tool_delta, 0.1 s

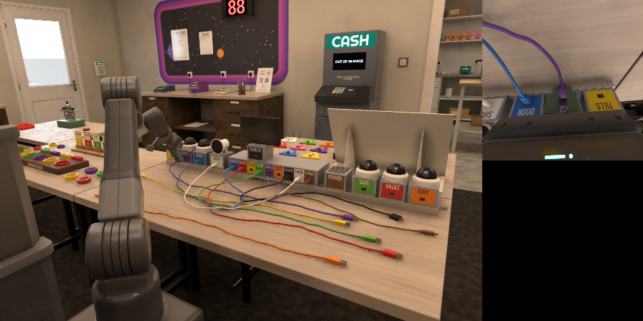R -286 396 1361, 27 87 42, -84 0 55, 14. Base. Camera 453, -1 29 96, 100 3 0

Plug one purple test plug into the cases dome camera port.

R497500501500500500486 B500500500
